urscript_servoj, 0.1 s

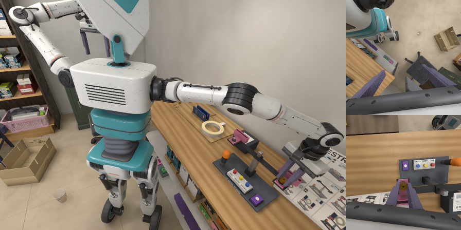R joints 61 131 -107 56 -47 72 157, -98 -769 169, 4 3 -100, 89 45 5, 25. L joints -11 134 45 100 -40 104 -141, 339 282 472, 0 0 -100, 0 100 0, 128. Torso joints 401. Base. Camera -566 -356 720, 82 13 -56, 19 -98 6
servoj([1.0566, 2.2841, -1.8726, 0.9724, -0.8233, 1.2623, 2.7395]) # right
rq_move(205) # right
servoj([-0.1902, 2.3460, 0.7841, 1.7467, -0.7054, 1.8086, -2.4607]) # left
rq_move(0) # left
set_torso([0.401])
set_base([0.000, 0.000, 0.0000])

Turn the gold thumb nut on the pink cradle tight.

servoj([1.0568, 2.2832, -1.8754, 0.9727, -0.8228, 1.2605, 2.7466]) # right
rq_move(185) # right
servoj([-0.1904, 2.3467, 0.7845, 1.7457, -0.7050, 1.8089, -2.4607]) # left
set_base([0.000, 0.000, -0.0001])
